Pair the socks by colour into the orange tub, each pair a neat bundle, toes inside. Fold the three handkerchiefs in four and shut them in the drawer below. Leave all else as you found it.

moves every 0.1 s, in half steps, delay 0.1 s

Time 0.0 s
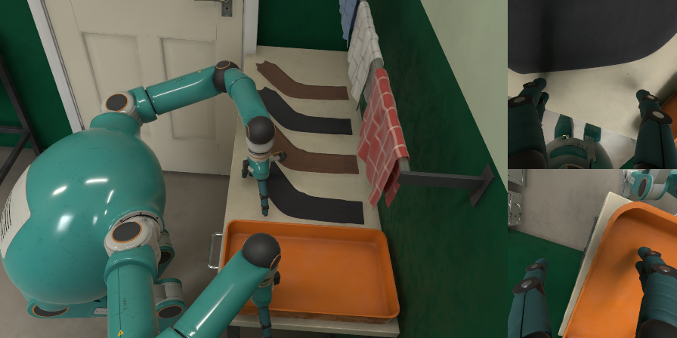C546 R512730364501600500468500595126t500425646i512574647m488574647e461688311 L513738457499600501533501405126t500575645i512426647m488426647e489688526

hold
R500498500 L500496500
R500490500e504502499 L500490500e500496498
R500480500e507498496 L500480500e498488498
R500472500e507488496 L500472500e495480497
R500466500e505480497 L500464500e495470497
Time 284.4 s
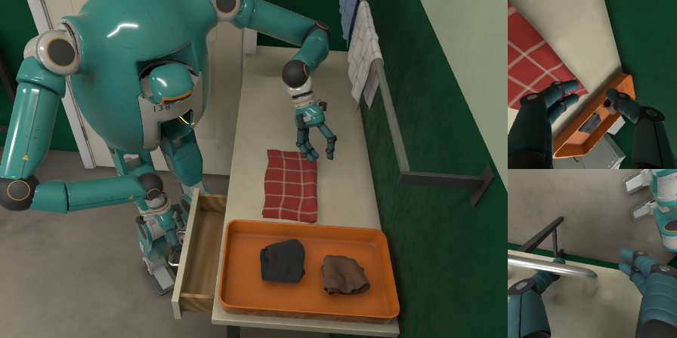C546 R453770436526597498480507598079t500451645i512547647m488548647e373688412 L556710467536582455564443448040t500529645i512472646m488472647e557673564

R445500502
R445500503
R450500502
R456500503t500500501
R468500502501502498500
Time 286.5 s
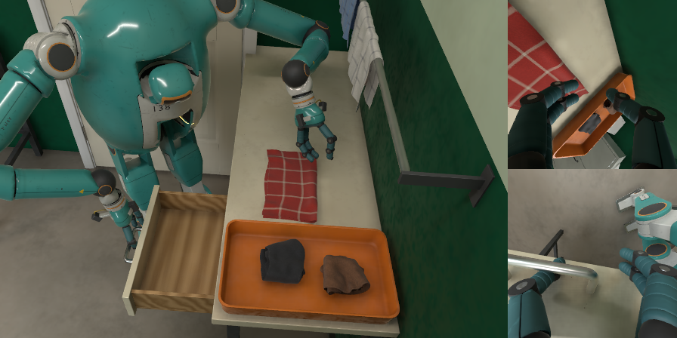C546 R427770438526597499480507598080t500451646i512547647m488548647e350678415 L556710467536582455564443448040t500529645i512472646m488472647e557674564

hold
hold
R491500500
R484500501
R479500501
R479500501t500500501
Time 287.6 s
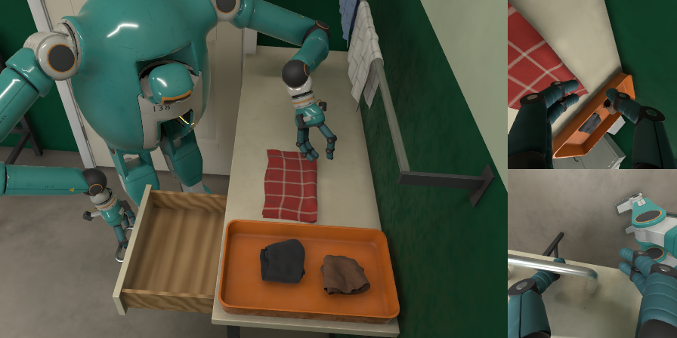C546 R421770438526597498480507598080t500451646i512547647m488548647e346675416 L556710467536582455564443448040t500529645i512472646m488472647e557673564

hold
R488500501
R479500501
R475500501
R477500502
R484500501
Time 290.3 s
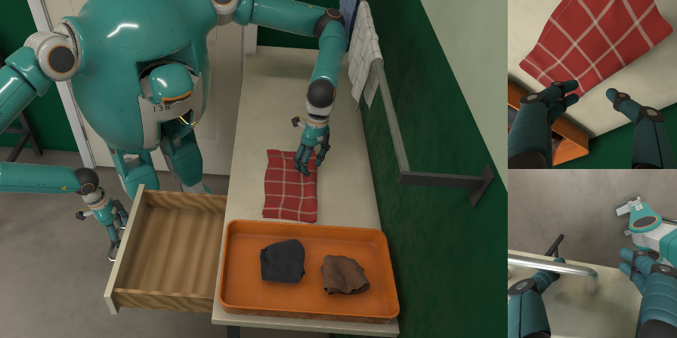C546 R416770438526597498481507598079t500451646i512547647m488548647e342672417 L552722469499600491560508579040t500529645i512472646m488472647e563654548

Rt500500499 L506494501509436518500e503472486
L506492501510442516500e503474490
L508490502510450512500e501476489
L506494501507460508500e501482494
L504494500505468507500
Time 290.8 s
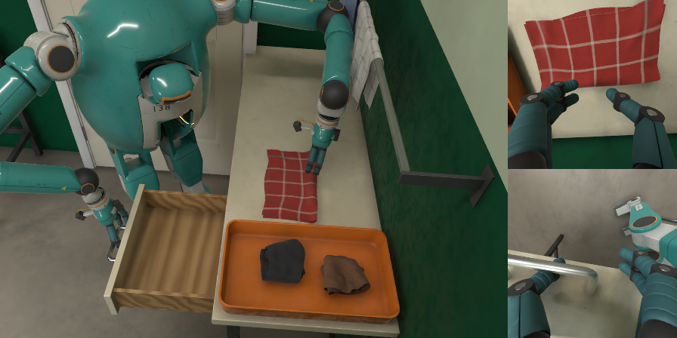C546 R416770438526597498481507598080t500451645i512547647m488548647e342672417 L554720469490599496515506599040t500529645i512472646m488472647e564647545

L502496501504476506500e500490496
Rt500500501 L503498499503486504500
L503498499
hold
hold
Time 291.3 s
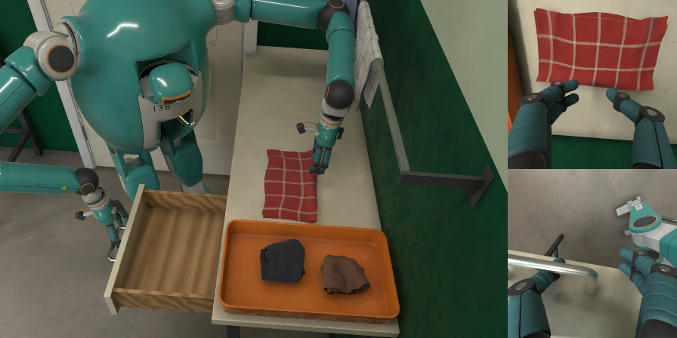C546 R415770438526597498481507598080t500451646i512547647m488548647e342672417 L554720470488599497506504600040t500529645i512472646m488472647e564646545

hold
hold
Rt500501500
L498500499
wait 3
R501480498
R502460496
R503452495
R502454496
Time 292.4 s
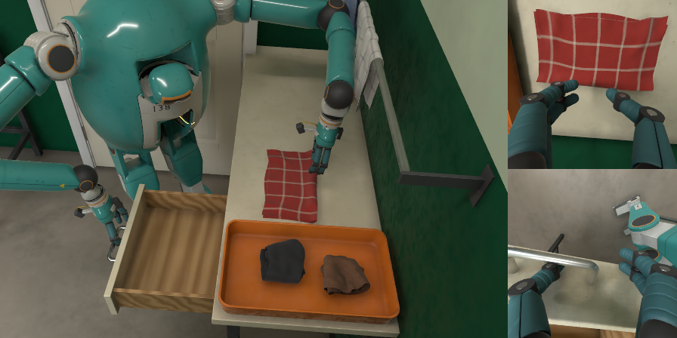C546 R416764438526597498481507598079t500451646i512547647m488548647e341667416 L554720469488599497506504600040t500529645i512472646m488472647e564646545

R502472496
L499500502
R500500500
hold
R501498498t500504500i500496500m500496500
R500486487t500511500i500488500m500489500
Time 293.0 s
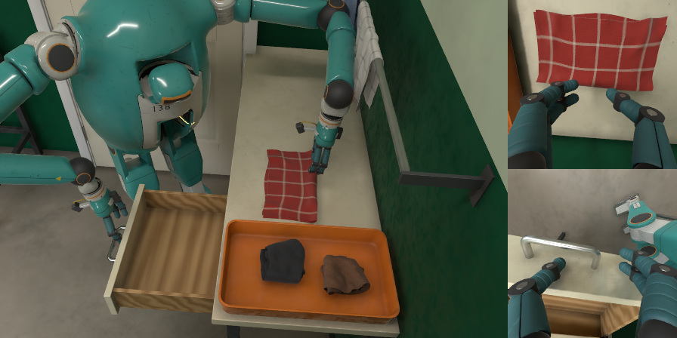C546 R416759437526597498481507598079t500451646i512547647m488548647e341664415 L554720470488599497506504600040t500529645i512472646m488472647e564646545

R499472470t500511500i500488500m500488500
R502456456t500508500i500488500m500488500
R506446449t500511500i500488500m500488500
R509444451t500501500i500499500m500499500
R510446458t500508499i500495499m500495499
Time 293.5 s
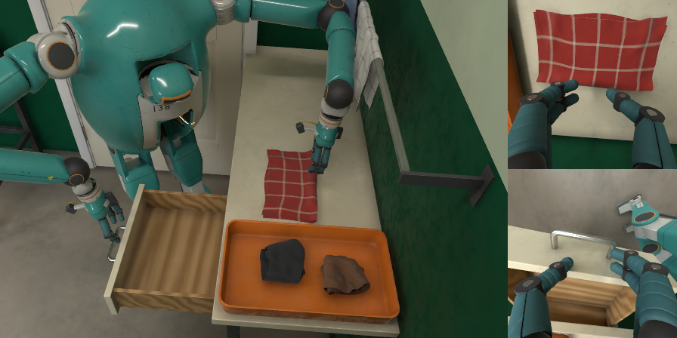C546 R417747426526597498481507598047t500467646i512530647m488531647e341650412 L554720470488599497506504600040t500529645i512472646m488472647e564646545

R515448470501502503500t500504500i500496500m500496500
R524452479503504504500t500505500i500495500m500495500
R539452486502504505500t500505499i500496499m500496499
R553452493502504505500t500514496i500490497m500490497
R565454499500504504500t500504499i500497499m500497499
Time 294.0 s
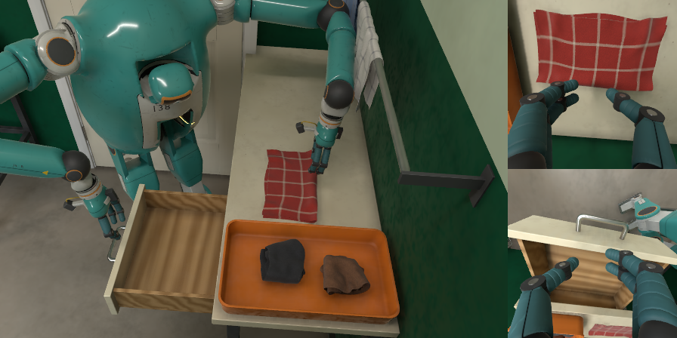C546 R426732421523597499484505599031t500476644i512524645m488524645e346645409 L554720470488599497506504600040t500529645i512472646m488472647e564646545

R574456504500506504500t500497501i500502501m500502501
R581460507503506504500i500505502
R586462512503506504500
R584468515500506504500
R583472517500506504500
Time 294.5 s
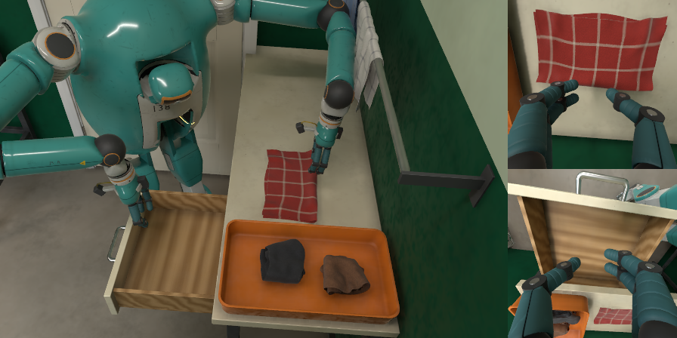C546 R446722423520598499489503599035t500474645i512526647m488526646e367653399 L554720470488599497506504600040t500529645i512472646m488472647e564646545

R580478520501504503500
R573484523501504503500
R570490526503506504500
R569492528503508504500
R569492532503506504500
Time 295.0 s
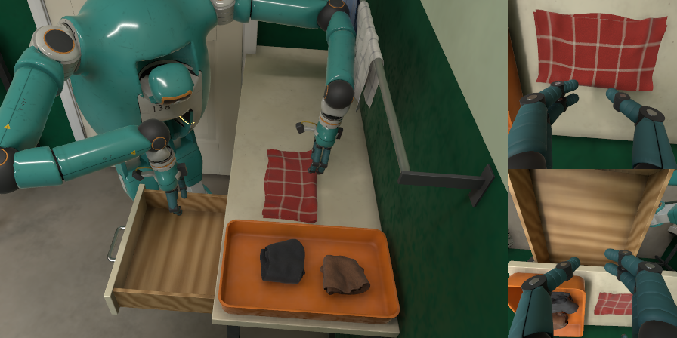C546 R469717430515599500496501600035t500473645i512526647m488526646e393658397 L554720470488599497506504600040t500529645i512472646m488472647e564646545

R567492536502506501500
R568492539502506501500
R569494541504506502500
R568494543504506502500
R566496542503506504500
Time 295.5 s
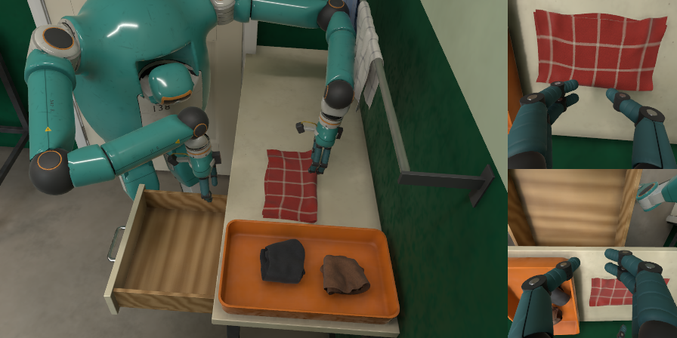C546 R486715440513599502501498600036t500473645i512526647m488526646e416661402 L554720470488599497506504600040t500529645i512472646m488472647e564646545

R566496542503506504500
R566498542502506501500
R565500544
R565502544500502500500
R562504545
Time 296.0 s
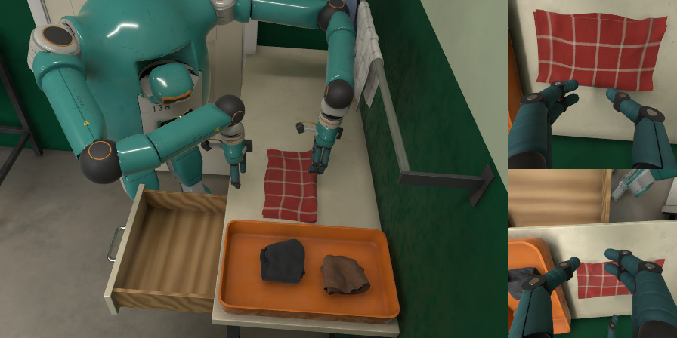C546 R506715454511599503506496600036t500473645i512526647m488526646e436661412 L554720470488599497506504600040t500529645i512472646m488472647e564646545

R560508546
R562512547501500498500
R559514548
R552512544
R545510539
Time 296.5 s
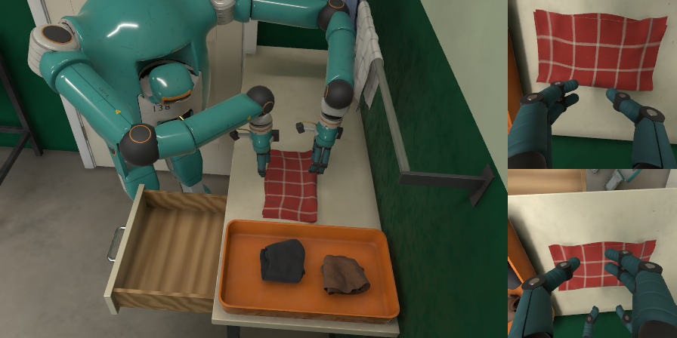C546 R521718465511599504506496600036t500473645i512526647m488526646e451662427 L554720470488599497506504600040t500529645i512472646m488472647e564646545

R535510529
R522508518
R511504510
hold
hold
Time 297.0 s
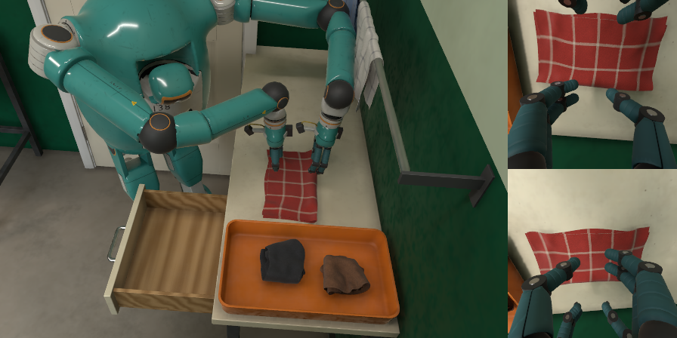C546 R528720471511599504506496600036t500473645i512526647m488526646e456662433 L554720470488599497506504600040t500529645i512472646m488472647e564646545

hold
R501510498 L499510502t500498500i500501500m500502500
R501522498 L498522504t500494499i500504500m500505499
R503536499 L498536504t500498500i500501500m500502500
R504544497 L498544504t500494499i500505499m500505499
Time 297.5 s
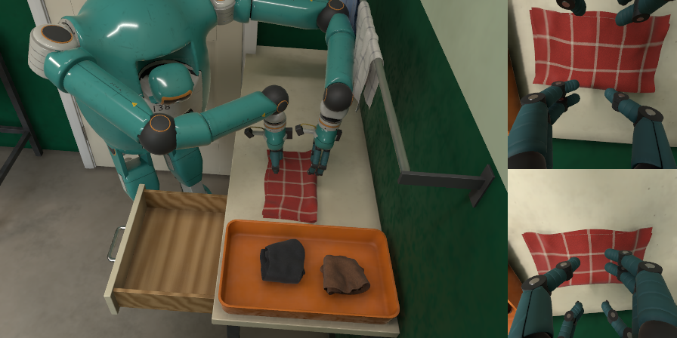C546 R528724471511599504506496600036t500473645i512526647m488526646e455664434 L554724470488599497506504600034t500525645i512474646m488475646e563648545

R501548498 L498550504t500502500i500500501m500499500
R501548498 L499548502
R500542500 L497544501t500503501i500498501
R500534500 L498538499
R499526502 L500528500
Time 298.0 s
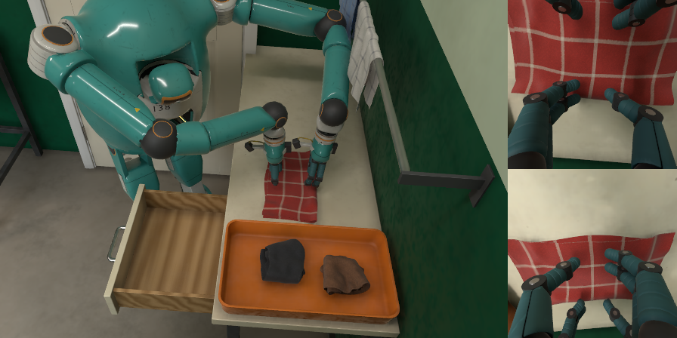C546 R528737470511599504506496600036t500473645i512526647m488526646e455670436 L553738471488599497506504600036t500527646i512474647m488475646e563655544

R500520500 L500520500
L500510500
hold
R500502500
Rt500499501
hold
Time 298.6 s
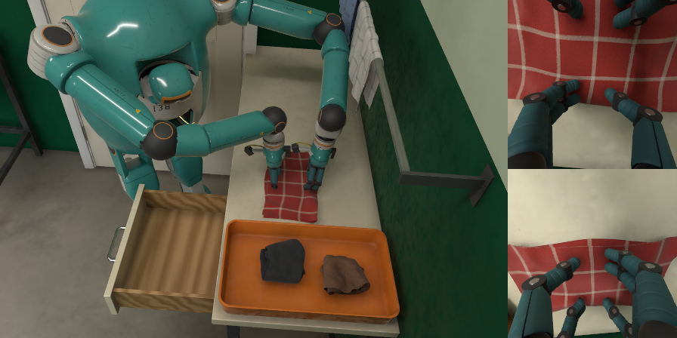C546 R528739470511599503506496600035t500474645i512526647m488526646e455671437 L553739471488599497506504600036t500527646i512474647m488475646e562656543

R500504500t500498501 L500502500
R500506500
L500502500
hold
hold
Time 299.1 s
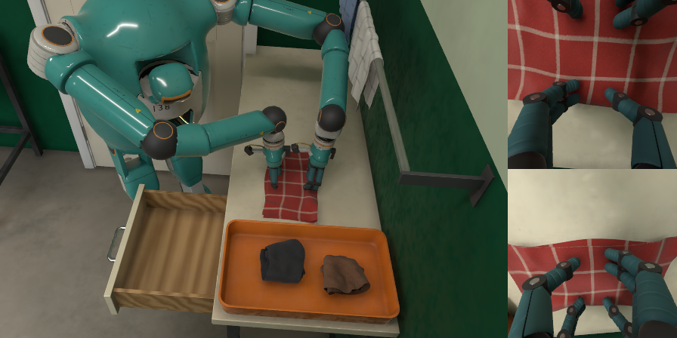C546 R528739470511599503506496600035t500474645i512526647m488526646e455671437 L553740471488599497506504600036t500527646i512474647m488474646e562657543

hold
L501502498
Rt500497501
L502502501
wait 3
L501504498
Rt500497501 L501506498t500501500
hold
hold
Rt500504500i500495500m500495500 Lt500495500i500506499m500504500
Rt500505500
Ri500495500 Lm500504500
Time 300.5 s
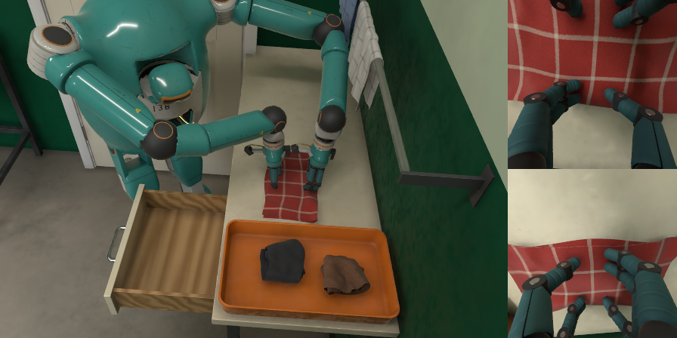C546 R528739470512599503506497600029t500476645i512522647m488522646e455671437 L553740471488599497506504600029t500523645i512478646m488477646e562657543

Rt500505500i500495500m500495500 Lt500496500i500505500m500504500
Rt500505500i500495500 Lt500496500m500504500
Ri500495500m500495500 Lt500496500i500504500m500504500
Rt500504500i500495500m500495500 Lt500496500i500505500m500504500
Rt500504500i500495500m500495500 Lt500496500m500504500
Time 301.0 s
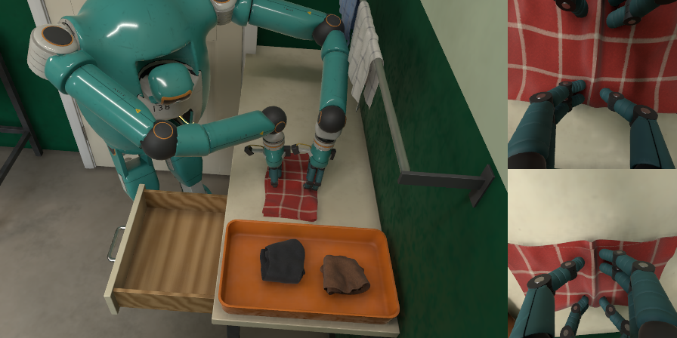C546 R528739470512599503506496600018t500481645i512516647m488516646e455672437 L553740471488599497506504600018t500518645i512485646m488482646e562657543

Rt500504500i500495500m500495500 Li500504500m500504500
Rt500504500i500495500m500495500 Lt500496500i500505500m500504500
Rt500504500i500495500m500495500 Lm500504500
Rt500504500i500495500m500495500 Lt500496500i500505500m500504500
Rt500504500i500495500m500495500 Lt500496500i500505500m500504500
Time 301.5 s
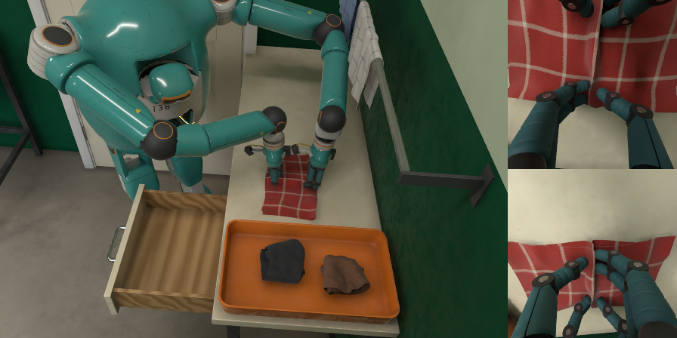C546 R528739471512599503506496600005t500487645i512509646m488509647e455672437 L553740471488599496506504600008t500514645i512490647m488487646e562657543

Rt500504500i500495500m500495500 Li500505500m500504500
Rt500505500i500495500m500495500 Lt500496500i500506499m500504500
Rt500505500i500495500m500494500 Lt500496500i500506499m500505500
Rt500501500i500495500m500494500 Lt500499500i500506499m500505500
Rt500503499i500498499m500497499 Li500507499m500505500
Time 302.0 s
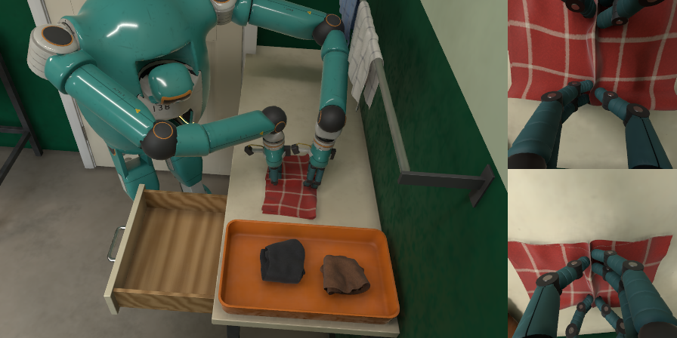C546 R528738471512599504506496600001t500487647i512506648m488504648e455671437 L553740471488599496506504600004t500513646i512494648m488490647e562657543

Rt500512495i500491496m500491495 Lt500500499m500506499
R499506497t500521490i500485493m500485492 Lt500498499i500503499m500501499
Rt500525487i500481491m500481490 Lt500489496i500508496m500507497
Lt500481491i500514492m500513494
Rt500525487i500482491 Lt500476488i500519490m500517492
hold
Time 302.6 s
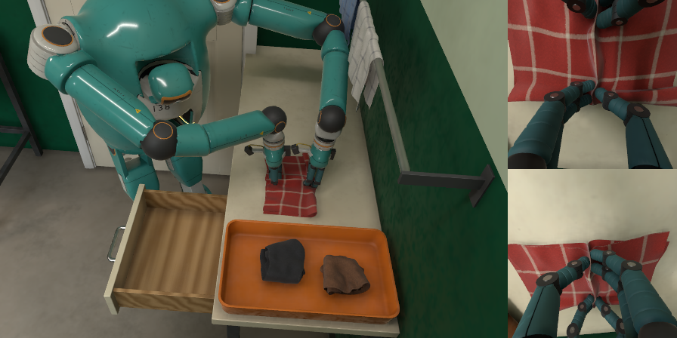C546 R528738471512599503506496600000t500488646i512505647m488504647e455671437 L553740471488599496506504600000t500511645i512497647m488496644e562657543

hold
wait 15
R498504499 L501502503
R498500499 L501498503
R499496497 L502496501
R499490497 L502490501
